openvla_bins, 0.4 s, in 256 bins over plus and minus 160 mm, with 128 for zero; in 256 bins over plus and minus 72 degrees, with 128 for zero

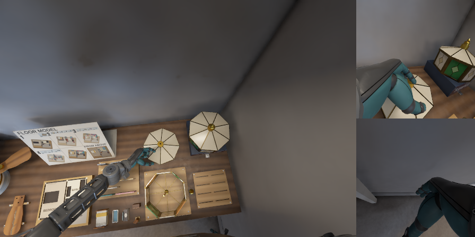R 258 725 912, -33 16 93, 84 51 21, 96, tips 15 -12 123, 21 106 124, 4 106 125, -13 107 122. L -144 219 822, 76 29 58, -9 93 -35, 33, tips 15 -14 125, 15 -80 126, 6 -43 74, -10 -40 66. Base. Head -7 69. Camera 1739, 0 -36 -93

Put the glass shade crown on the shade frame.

128 128 128 128 128 128 255 128 128 128 128 128 128 128 128 128 128 128 128 120 98 145 127 116 102 88 128 128 128 128 128 128 128 128 128 128 128 128 128 128 128 128 128
